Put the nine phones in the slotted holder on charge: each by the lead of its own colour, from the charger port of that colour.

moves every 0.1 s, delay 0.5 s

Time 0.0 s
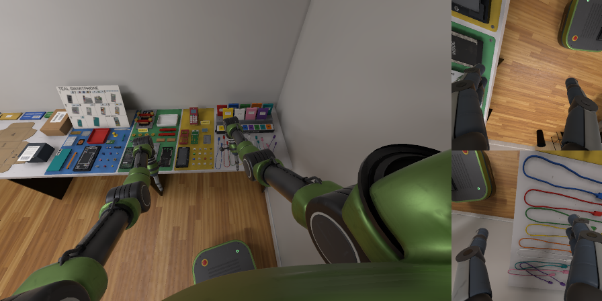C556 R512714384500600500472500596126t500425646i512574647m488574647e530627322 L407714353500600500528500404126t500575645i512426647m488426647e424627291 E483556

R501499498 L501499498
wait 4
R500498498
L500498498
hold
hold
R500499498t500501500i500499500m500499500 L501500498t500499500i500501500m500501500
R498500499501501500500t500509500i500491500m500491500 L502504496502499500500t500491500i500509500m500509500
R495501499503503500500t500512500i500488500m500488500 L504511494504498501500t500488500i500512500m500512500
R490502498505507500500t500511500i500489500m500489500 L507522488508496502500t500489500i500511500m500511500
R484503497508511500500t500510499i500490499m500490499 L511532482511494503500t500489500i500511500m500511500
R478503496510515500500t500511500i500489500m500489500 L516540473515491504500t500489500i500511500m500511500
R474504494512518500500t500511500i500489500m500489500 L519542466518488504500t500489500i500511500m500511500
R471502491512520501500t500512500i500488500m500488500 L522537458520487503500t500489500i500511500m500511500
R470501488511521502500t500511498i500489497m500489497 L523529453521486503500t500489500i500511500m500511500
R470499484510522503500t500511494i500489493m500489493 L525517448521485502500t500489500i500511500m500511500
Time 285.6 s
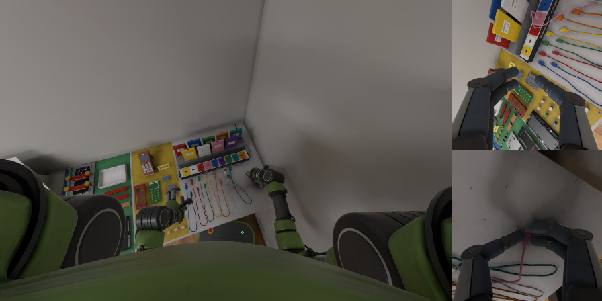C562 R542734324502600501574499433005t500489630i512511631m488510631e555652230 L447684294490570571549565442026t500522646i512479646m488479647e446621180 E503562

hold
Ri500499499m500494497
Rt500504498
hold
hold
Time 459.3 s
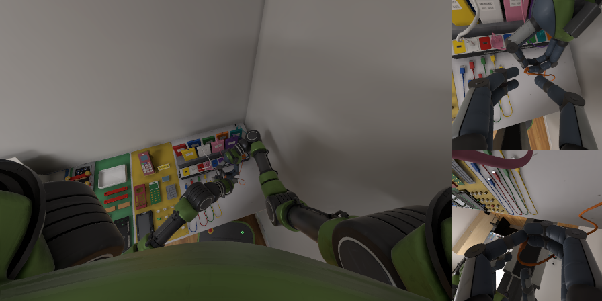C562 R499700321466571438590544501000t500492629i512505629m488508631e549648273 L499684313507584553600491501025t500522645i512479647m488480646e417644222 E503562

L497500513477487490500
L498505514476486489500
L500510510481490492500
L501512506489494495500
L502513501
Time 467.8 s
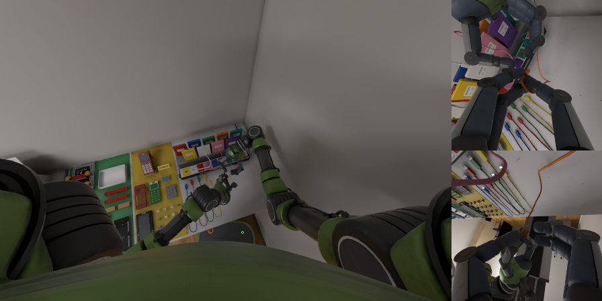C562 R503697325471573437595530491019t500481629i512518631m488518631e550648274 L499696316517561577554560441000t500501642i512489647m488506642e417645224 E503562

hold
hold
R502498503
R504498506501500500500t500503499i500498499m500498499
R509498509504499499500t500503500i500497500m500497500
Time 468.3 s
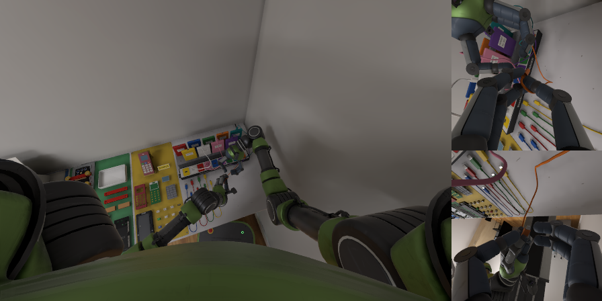C562 R503697325471573437595530491019t500481629i512518631m488518631e550648274 L499697316523556580540569440000t500501642i512489647m488506642e416645224 E503562

R515500507508497498500t500502499i500498499m500499499
R521504500513495496500t500501500i500498500m500498500
R526509492518493495500t500501500 L501499499
R529512486521492494500 L501497502498498501500
R531514482523492494500t500501500i500499500 L502494506497495501500
R531514481524491493500 L503489514494489501500
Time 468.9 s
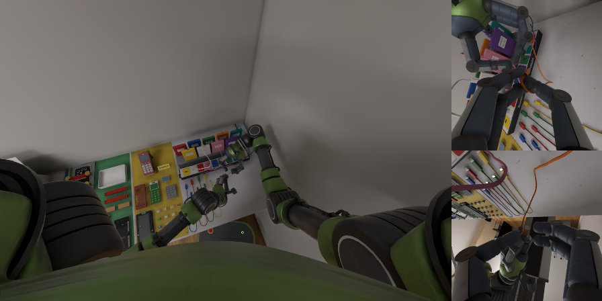C562 R505697327472574439595529492016t500484629i512516630m488516630e550647275 L499697316523556580540569440000t500501642i512489647m488506642e416645224 E503562

R531515480524491493500 L504485522491485501500
R531515481523491493500 L504482528489481501500
R531515480523491493500 L504480531487479501500
R531514481523491493500 L504480532487478501500
R529514481522492493500 L504479532487477501500
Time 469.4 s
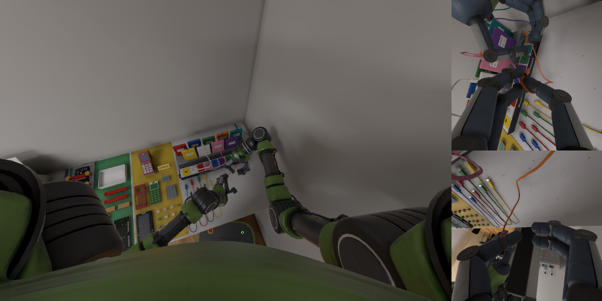C562 R515701324482588457597523507013t500485629i512515630m488515630e553651262 L500696317520557579541569440000t500501642i512489647m488506642e418646226 E503562

R524511484518493494500 L504479532487477501500
R518508487514495496500 L504479532487477501500
R511504492 L504479532487477501500
L504479533487478501500
R502501498502499499500 L503479534487478501500
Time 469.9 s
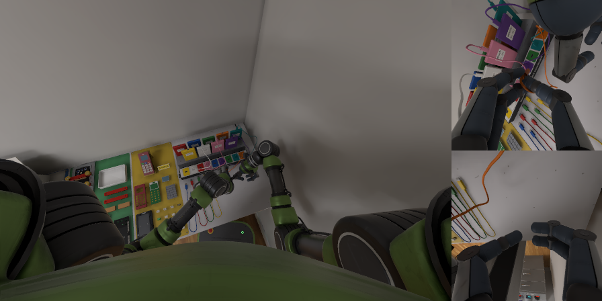C562 R527707318494599485597509524013t500485629i512515630m488515630e555653242 L500690328500569572555560442000t500501642i512489647m488506642e433651237 E503562

R500500499 L503479535486478501500
L500481538486481501500
L497485543486484500500
L492490551486490498500
L488495558485494497500
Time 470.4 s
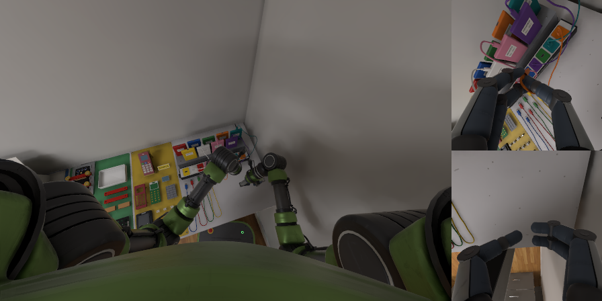C562 R533710315499600500595501530013t500485629i512515630m488515630e555652234 L502683340480580556571552452000t500500642i512488647m488507642e449652256 E503562

L486498563485498496500t500475482i500529484m500513491
L485501563485499495500t500480487i500525487m500509494
L486505556486500495500t500485491i500521490m500505496
L488509546487500495500t500483490i500522490m500507496
L491511530490500496500t500479487i500525487m500510493
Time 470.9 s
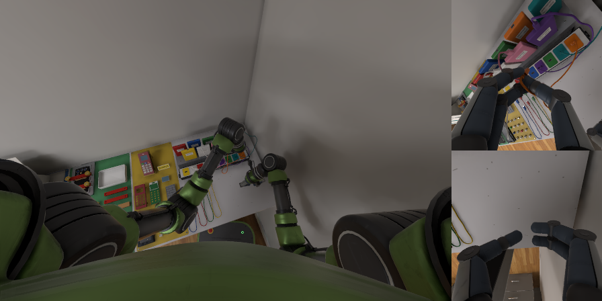C562 R533710314500600501595500530013t500485629i512515630m488515630e555652233 L501677356469589534580543459000t500499642i512488647m488507642e461647278 E503562

L494510517493500497500t500476484i500528485m500513491
L496507507496500498500t500475482i500530484m500515490
hold
hold
hold
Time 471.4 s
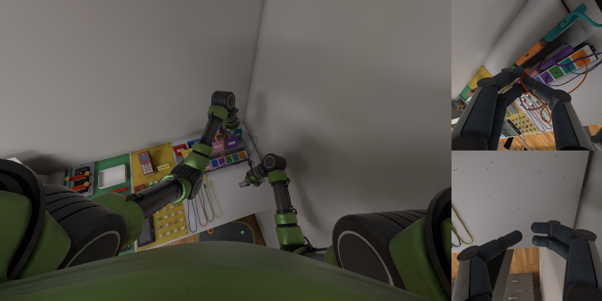C562 R533710314500600501595500530013t500485629i512515630m488515630e555652232 L496679378474595515583530453000t500500642i512488648m488505642e464636300 E503562

hold
hold
hold
R499500500
L499499499
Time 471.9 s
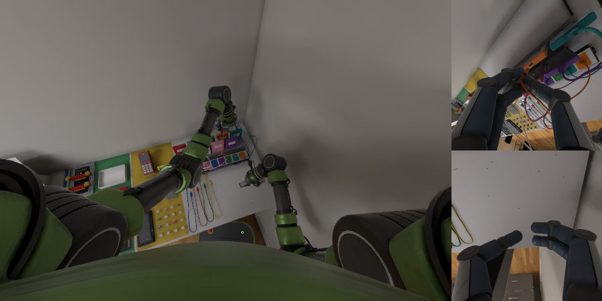C562 R533710314500600501595500530013t500485629i512515630m488515630e555652232 L495682381476597510584526452000t500499642i512488648m488506642e464634303 E503562

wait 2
L500502500
L501505500500499499500
L502507500
L501508500
L500508499
L500507499501500500500
L499507499
L500506499
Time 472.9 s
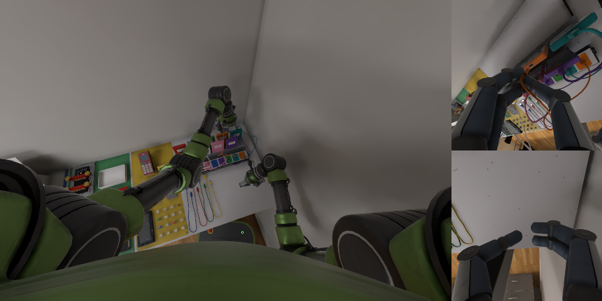C562 R533710314500600501595500530013t500485629i512515630m488515630e555652233 L496683381476597510584526452000t500499642i512488648m488506642e464633303 E503562

L500506499
L500507499
L500510499
L500513499t500473480i500532482m500516489
L500516500t500472478i500534480m500518487
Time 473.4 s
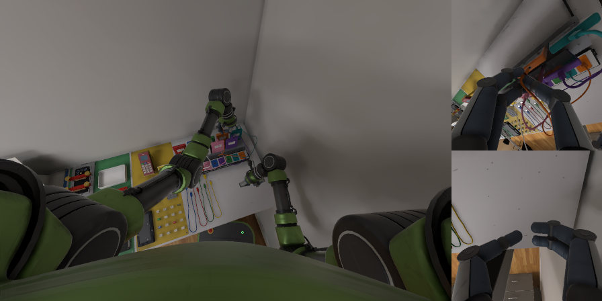C562 R533710314500600501595500530013t500485629i512515630m488515630e555652233 L496686381477597510584526453000t500499642i512488648m488506642e464634303 E503562

L500517500m500518488
L499516500t500473479
L499513499
L498512499
Lt500477483m500514491
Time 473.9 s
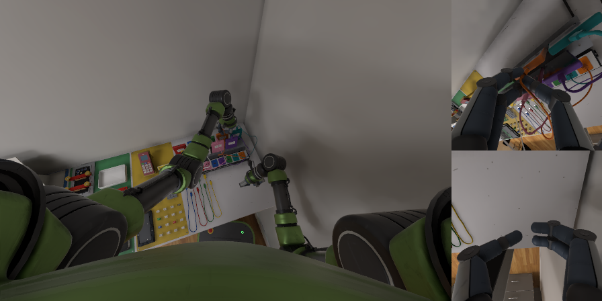C562 R533710315500600501595500530013t500485629i512515630m488515630e555652234 L496688382477597511584526453000t500498641i512487648m488506642e464634304 E503562

hold
hold
L498505500
L498501500
L498498500
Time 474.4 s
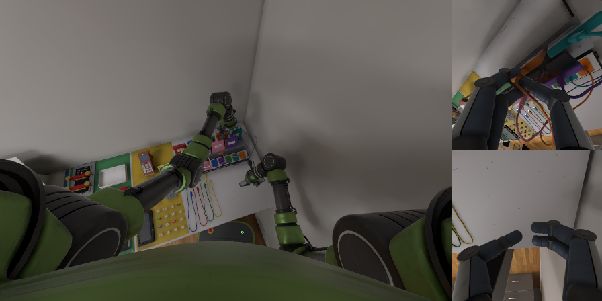C562 R533710315500600501595500530013t500485629i512515630m488515630e555652234 L497690383477596512584526453000t500495638i512484648m488509640e464633304 E503562

L499496499
L499495499
L499494499
Lt500476480i500537480m500513490
hold
L500496499
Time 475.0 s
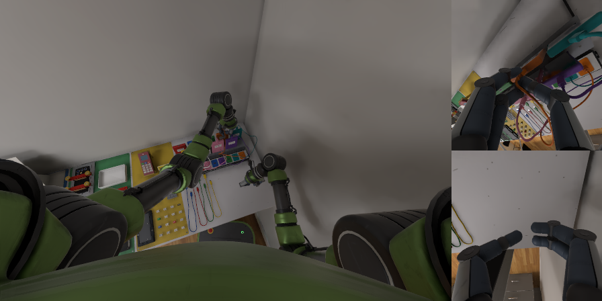C562 R533710315500600501595500530013t500485629i512515630m488515630e555652233 L497690382476597511584526453000t500495639i512484648m488510640e464633303 E503562

hold
hold
hold
L500501499
L499503499t500476481i500536480m500512491
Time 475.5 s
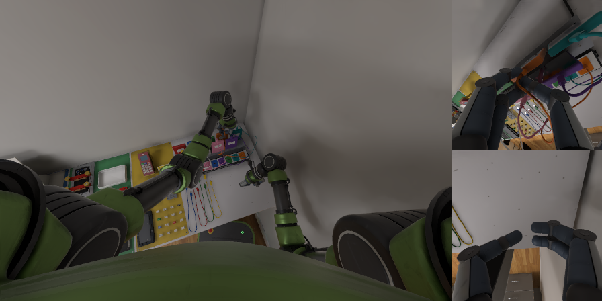C562 R533710314500600501595500530013t500485629i512515630m488515630e555652233 L496689381477597510584526453000t500496640i512485648m488510639e464633303 E503562

L496502501t500485489i500529485m500504496
L493500503t500504501i500514494m500488504
L492498503t500519506i500502498m500477507
L494497503t500521506i500500498m500477507
L496496502
L498495500t500513505i500501499m500482506
L499492499t500512502i500494500m500483503
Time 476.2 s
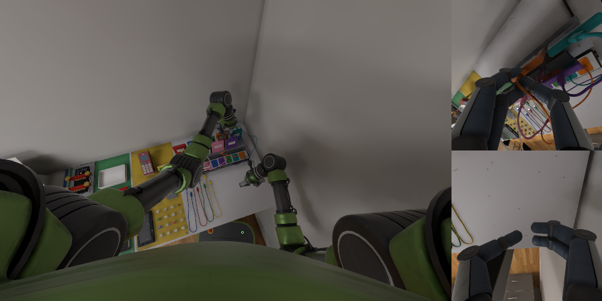C562 R533710314500600501595500530013t500485629i512515630m488515630e555652233 L496689382477597511584526453000t500496640i512485648m488509640e464633303 E503562

L499486498501500500500m500491501
L499476497504500502500
L499466496509500503500t500503500i500497500m500496500
L500456496516500505500t500506500i500494500m500494500
L499450494522500507500t500505500
